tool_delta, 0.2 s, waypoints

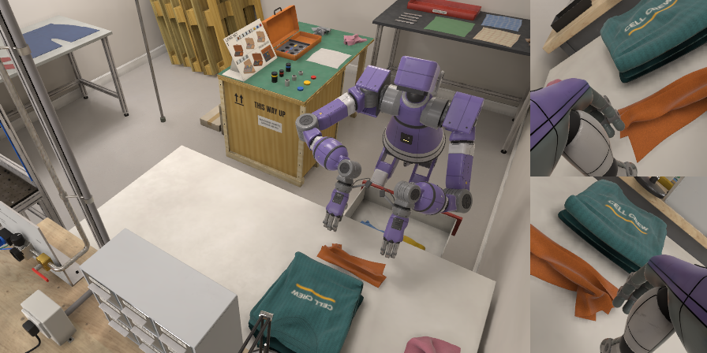R 259 1179 1041, 0 100 0, -52 0 -86, 41, tips 15 19 124, 21 75 125, 4 75 125, -12 75 121. L 425 1180 924, 0 100 0, 41 0 91, 41, tips 15 -19 125, 21 -75 125, 4 -75 125, -13 -76 121. Base. Camera 2067, -1 67 75, 100 2 0

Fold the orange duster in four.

R510512512499500503496t500503500i500499500m500499500r500498500 L504490512500500500499t500500500i500500500m500500500r500500500 B500500500
